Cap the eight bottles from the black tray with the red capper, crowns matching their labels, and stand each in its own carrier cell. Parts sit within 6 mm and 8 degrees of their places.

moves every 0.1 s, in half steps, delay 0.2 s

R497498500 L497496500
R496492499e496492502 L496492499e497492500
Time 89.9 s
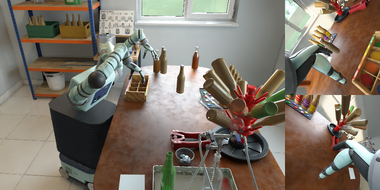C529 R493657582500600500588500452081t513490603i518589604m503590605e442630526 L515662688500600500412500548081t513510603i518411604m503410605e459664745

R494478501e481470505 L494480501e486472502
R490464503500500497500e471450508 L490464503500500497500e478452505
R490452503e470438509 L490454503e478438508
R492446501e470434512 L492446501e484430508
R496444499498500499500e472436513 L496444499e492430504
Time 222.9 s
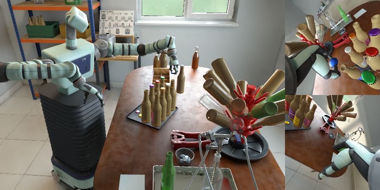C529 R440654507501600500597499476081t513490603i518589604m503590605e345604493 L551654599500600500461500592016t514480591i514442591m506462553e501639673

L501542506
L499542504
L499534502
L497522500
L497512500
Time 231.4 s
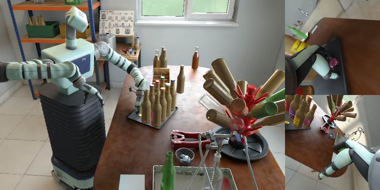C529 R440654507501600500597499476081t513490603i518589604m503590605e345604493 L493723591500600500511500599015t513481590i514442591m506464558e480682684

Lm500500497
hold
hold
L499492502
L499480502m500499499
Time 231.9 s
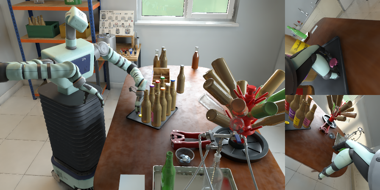C529 R440654507501600500597499476081t513490603i518589604m503590605e345604493 L493723591500600500511500599015t513481590i514442591m506463554e480682684

L500464500
L498450499500498500500
L497430500500494500500
L498410499500492500500
L498398493500492500500
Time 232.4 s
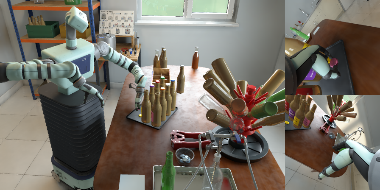C529 R440654507501600500597499476081t513490603i518589604m503590605e345604493 L493715591500600500510500600016t514480591i514442592m506463553e483678684

L499392489500490500500e536448483
L500390484500490500500e535446474
L499390479499490502500
L498392473499490502500
L502396468500490500500
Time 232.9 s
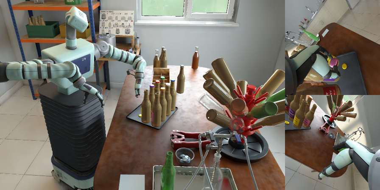C529 R440654507501600500597500476081t513490603i518589604m503590605e345604493 L493686587501600500501500600016t514480591i514442592m506463553e492664681

L508400458500490500500
L514406447500490500500
L525420436500490500500e516456421
L540438430498490499500
L560468430498490499500
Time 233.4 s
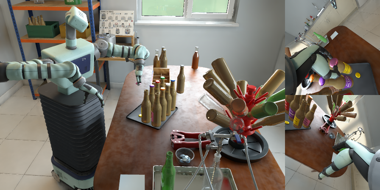C529 R440654507501600500597500476081t513490603i518589604m503590605e345604493 L496659575500600501491499600016t514480591i514442592m506463553e501645668

L578494437498490499500
L587508451498490499500
L586512466498490499500
L564500477
L538490487498496496500
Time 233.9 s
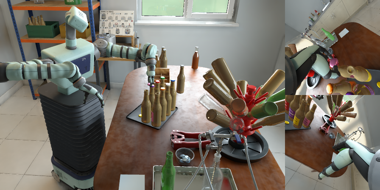C529 R440654507501600500597500476081t513490603i518589604m503590605e345604493 L515655558499600501482499598016t514480591i514442592m506463553e501640648

L517490495498496496500
L504496501
hold
hold
hold
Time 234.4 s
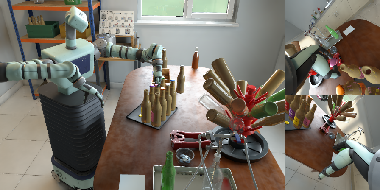C529 R440654507501600500597499476081t513490603i518589604m503590605e345604493 L523653555500600500478500598016t514480591i514442592m506463553e500638642

hold
hold
L499498504
hold
hold
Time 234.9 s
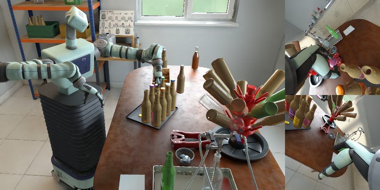C529 R440654507501600500597499476081t513490603i518589604m503590605e345604493 L523654555500600500478500598016t514480591i514442592m506463553e500638642

hold
hold
hold
hold
L500508503
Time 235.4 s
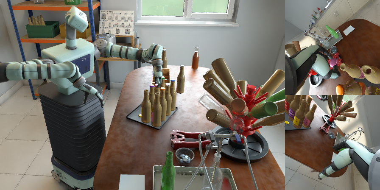C529 R440654507501600500597499476081t513490603i518589604m503590605e345604493 L523654555500600500478500598016t514480591i514442592m506463553e500639643

L500520503
L500534503
L500544503
L500542503
L500532503
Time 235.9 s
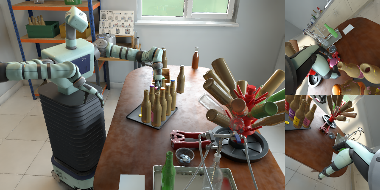C529 R440654507501600500597499476081t513490603i518589604m503590605e345604493 L523660555500600500478500598016t514480591i514442592m506463553e500641643

L498520503
L498512503
L499504502
Lt501495498i501506498
Lt500498500i500502500
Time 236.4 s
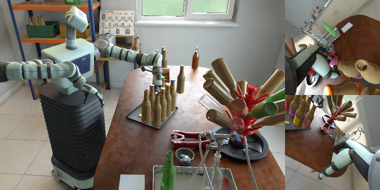C529 R440654507501600500597499476081t513490603i518589604m503590605e345604493 L523667555500600500478500598015t514480590i514443591m506463553e499646645

Lt500501500i500499500
Lt500502500
Lt500503500i500498500
Lt499503500i499497500
Lt499505500i499495500
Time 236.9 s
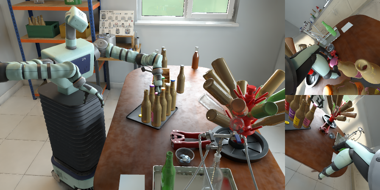C529 R440654507501600500597500476081t513490603i518589604m503590605e345604493 L523668555500600500478500598016t514481590i514442591m506463553e499647644

Lt499503500m500501502
Lt500501500m500500505
Lm500500505
Lm500500505
Lm500500505
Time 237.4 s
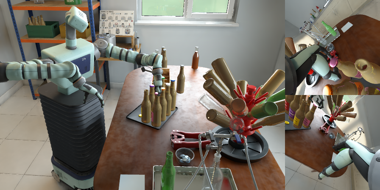C529 R440654507501600500597499476081t513490603i518589604m503590605e345604493 L523668555500600500478500598023t513485590i514437591m506463556e499647645

L498494503
hold
hold
hold
L499482502
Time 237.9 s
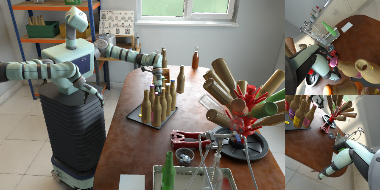C529 R440654507501600500597499476081t513490603i518589604m503590605e345604493 L523667555500600500478500598023t513485590i513437591m506463562e499647645

L496468499
L479474488500504500500
L456490475501508498500
L437514463500512497500
L425536456498516496500
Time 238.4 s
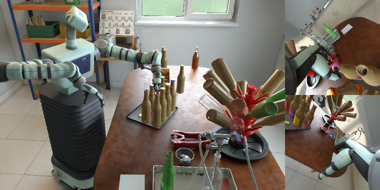C529 R440654507501600500597499476081t513490603i518589604m503590605e345604493 L520663553500600500480500598023t513485590i513437591m506463562e500644643

L420550460500516497500e482544468
L419554464501516496500
L420560470499516494500
L423562478498516496500
L428570494500516497500
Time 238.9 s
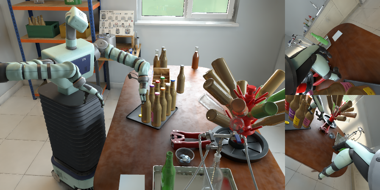C529 R440654507501600500597500476081t513490603i518589604m503590605e345604493 L500675542505600500495500600023t513485590i513437591m506463562e496652636

L434574512500516497500
L457568542500516497500
L480560571500516497500
L506546589500516497500
L526534597500516497500
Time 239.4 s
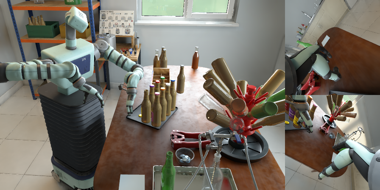C529 R440654507501600500597499476081t513490603i518589604m503590605e345604493 L484695545508600499510501600023t513485590i513437591m506463562e491665638

L539524597500516497500
L545520594501516496500
L547522586501514496500
L543528575501514498500e489504565
L529530551501510498500
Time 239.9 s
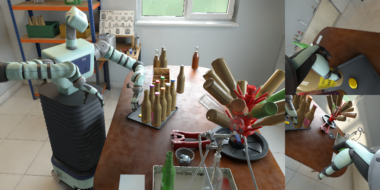C529 R440654507501600500597499476081t513490603i518589604m503590605e345604493 L492704570512599496525501597023t513485590i513437591m506463562e493670664

L515526527501506498500
L507514511
L502502504
hold
hold
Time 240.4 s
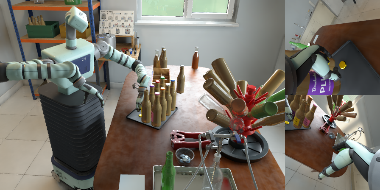C529 R440654507501600500597500476081t513490603i518589604m503590605e345604493 L498711580512599496531500595023t513485590i513437591m506463562e490671674

hold
hold
hold
hold
hold
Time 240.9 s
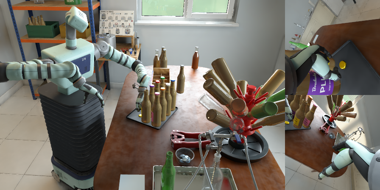C529 R440654507501600500597499476081t513490603i518589604m503590605e345604493 L498711580513599496531500595023t513485590i513437591m506463562e490671675

hold
hold
hold
L500512497
L501528496
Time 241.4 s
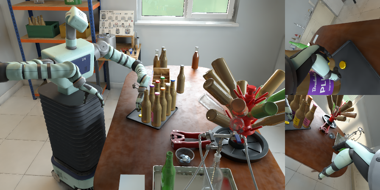C529 R440654507501600500597499476081t513490603i518589604m503590605e345604493 L498711580513599496531500595023t513485590i513437591m506463562e490671674

L500540497
L498544499
L499536502
L499522502
L499510502
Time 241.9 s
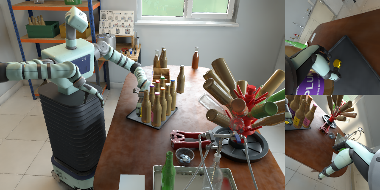C529 R440654507501600500597500476081t513490603i518589604m503590605e345604493 L498720579512599496531500595023t513485590i513437591m506463562e488675673

hold
hold
hold
hold
L499498502
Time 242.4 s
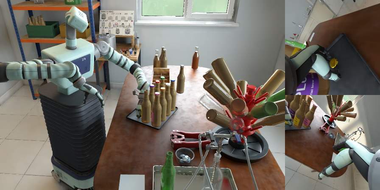C529 R440654507501600500597499476081t513490603i518589604m503590605e345604493 L498723579513599496531500595023t513485590i513437591m506463562e487677673

L499500502
hold
hold
Lt500498500i500502500
Lt501496500i501504500
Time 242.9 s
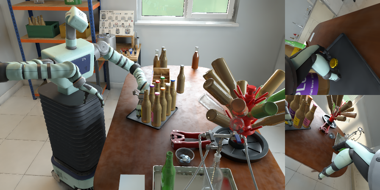C529 R440654507501600500597499476081t513490603i518589604m503590605e345604493 L498723579513599496531500595023t513485590i514437591m506463562e487677673

hold
Lt500496500i500504501
Lt500497500i500504501
Li500504501
Lt500501500i500500501
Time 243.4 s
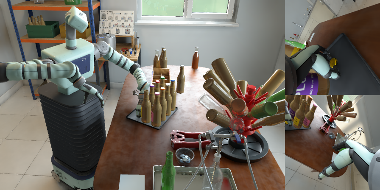C529 R440654507501600500597499476081t513490603i518589604m503590605e345604493 L498723579513599496531500595016t514480590i514441591m506463562e487677673

L502500501t500499499i500502499
L502502501t500498499i500503499m500500498
Lt501496499i501504499m500500497
hold
Lt501496499i501505499m500500497
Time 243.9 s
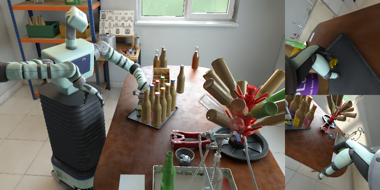C529 R440654507501600500597499476081t513490603i518589604m503590605e345604493 L499723579513599496531500595015t514480590i514443591m506463561e487677673

L499502502t500495499i500506499
Lt500494498m500500497
Li501507498
hold
Lt501493498m500500498
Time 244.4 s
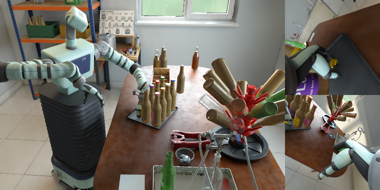C529 R440654507501600500597499476081t513490603i518589604m503590605e345604493 L499723579513599496531500595015t514480591i514443591m506463557e487677673

hold
L500492503
L499482502m500499498
L497468500
L494454498
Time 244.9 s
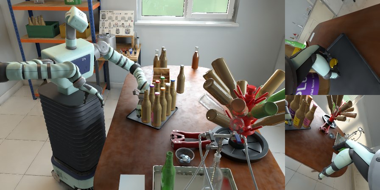C529 R440654507501600500597500476081t513490603i518589604m503590605e345604493 L499722579512599496531500595015t514480591i514443592m506463554e487677673

L486438489500498500500t500492497i501508497
L475424477500496500500
L467414471500496500500
L463410466500496500500
L464408464500494500500
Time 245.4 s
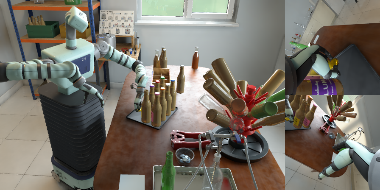C529 R440654507501600500597499476081t513490603i518589604m503590605e345604493 L495707575513599496529500596014t514479591i514443592m506462553e491671671

L467404464500494500500
L472402465498496499500e521452448
L478400467500496500500e518448448
L489398471499494502500
L507400478500494500500
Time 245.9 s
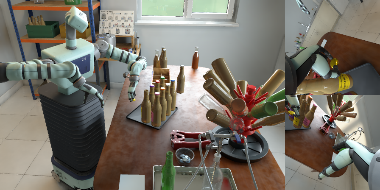C529 R440654507501600500597500476081t513490603i518589604m503590605e345604493 L486681565514599497525500597014t514479591i514443592m506462553e498658659

L537412491500494500500
L563428507
L579452519498496499500
L580472525498494499500
L560478521
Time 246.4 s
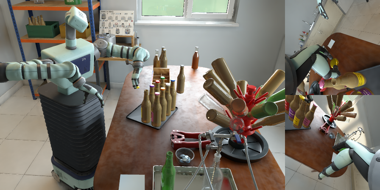C529 R440654507501600500597499476081t513490603i518589604m503590605e345604493 L495658562514599498520499598014t514479591i514443592m506462553e501642652

L536478513
L515486504
hold
L497496500500498500500
hold
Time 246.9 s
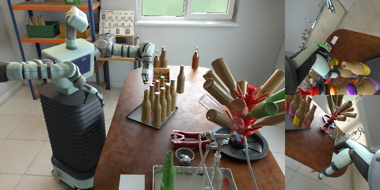C529 R440654507501600500597499476081t513490603i518589604m503590605e345604493 L507654565514599498518500598014t514479591i514443592m506462553e502638655

hold
hold
hold
hold
hold
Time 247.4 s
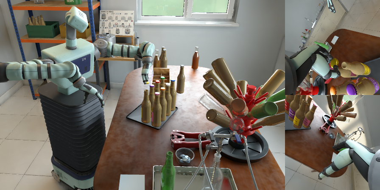C529 R440654507501600500597499476081t513490603i518589604m503590605e345604493 L507654565514599498517500599014t514479591i514443592m506462553e502638655

hold
L498516503
L498534503
L499546502
L499550502
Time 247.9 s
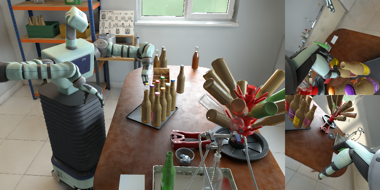C529 R440654507501600500597499476081t513490603i518589604m503590605e345604493 L507657565514599498517500599014t514479591i514443592m506462553e502639656

L499538502e494534501
L499520502
L499508502
Lt500494498i501506498
Lt500498499i500502500
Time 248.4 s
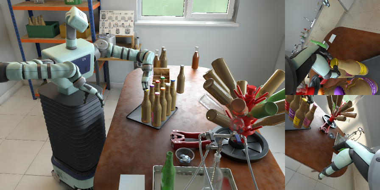C529 R440654507501600500597499476081t513490603i518589604m503590605e345604493 L507666565514599498517500599015t514480591i514443591m506462553e501647657

L500502503t500501500i500499501
hold
Lt500503500i500498500
Lt500503500i500497500
Lt499505500i499494500m500500501
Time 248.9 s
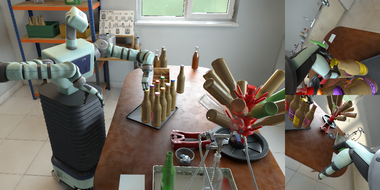C529 R440654507500600500597500476081t513490603i518589604m503590605e345604493 L507667565514599498517500599016t514480591i514443592m506462553e501647657

Lm500501504
L499496502m500500505
Lm500500505
Lt500500499m499500505
hold
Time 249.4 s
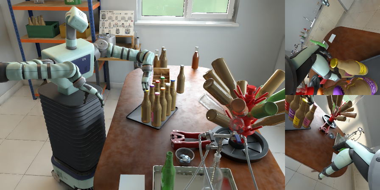C529 R440654507501600500597499476081t513490603i518589604m503590605e345604493 L507667565514599498517500599024t513486591i513437592m506462557e501647657

L499496502t500499500m500501503
hold
hold
L498484503
L498470503
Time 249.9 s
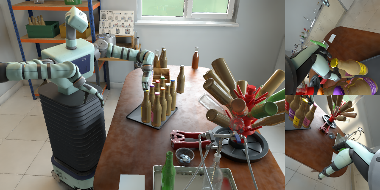C529 R440654507501600500597499476081t513490603i518589604m503590605e345604493 L507667565514599498517500599023t513485591i513436592m505463562e501647657

L499456502
L499448502
L499454502
L499466502
L499480502
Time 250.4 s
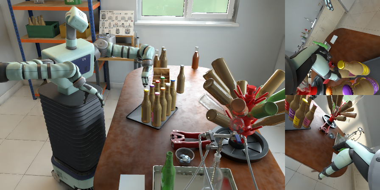C529 R440654507501600500597499476081t513490603i518589604m503590605e345604493 L507657565514599498517500599023t513485591i513436592m505463562e502642656

hold
hold
hold
B500496500
B501486500
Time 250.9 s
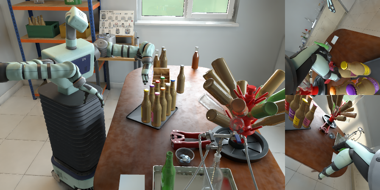C529 R440654507501600500597500476081t513490603i518589604m503590605e345604493 L507654565514599498517500599023t513485591i513436592m505463562e502639655

B503471499
L492496491501500498500 B505458499
B505449498
B505444498
B506445498
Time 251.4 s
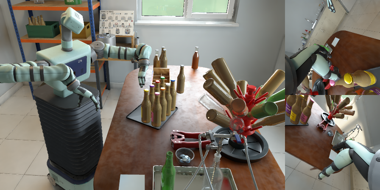C529 R433654495500600500597500476081t513490603i518589604m503590605e339604483 L501654552514599497517500599023t513485591i513436592m505463562e497639644

B505452499
B504461499
B502474499
hold
hold
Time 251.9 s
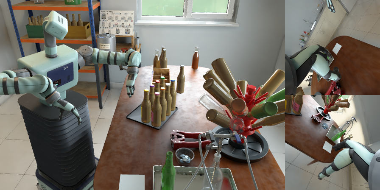C529 R419654470501600500597499475081t513490603i518589604m503590605e326604459 L487654527514599498518499598023t513485591i513436592m505463562e484639620

hold
hold
hold
hold
hold
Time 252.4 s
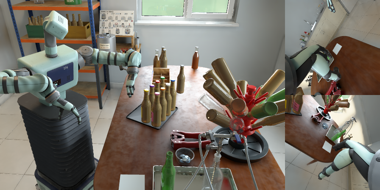C529 R420654471500600500597500475081t513490603i518589604m503590605e324604457 L487654528514599497518500598023t513485591i513436592m505463562e483639618

hold
hold
hold
hold
Lt501502503i500497504m500500504
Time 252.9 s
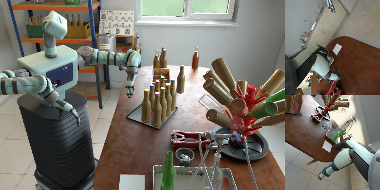C529 R419654470501600500597499475081t513490603i518589604m503590605e324604457 L487654527514599498518500598023t513485591i513436592m505463562e483639617

Lt501508510i501489511m499498518
Lt500517512i503481512m499481535
Lt501521509i504481507m500454537
Lt500516503i505487501m501455523
Lt499508500i504495500m501469508
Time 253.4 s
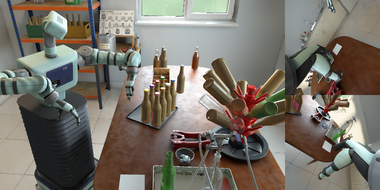C529 R419654470501600500597499475081t513490603i518589604m503590605e324604457 L487654527514599498518500598048t514497602i515420604m504455591e483639617

Lt498504499i503498500m501484500
hold
Lt500499500i501502501m500498499
L504496511500498500500i500502501
L513494526t500496501i500501500
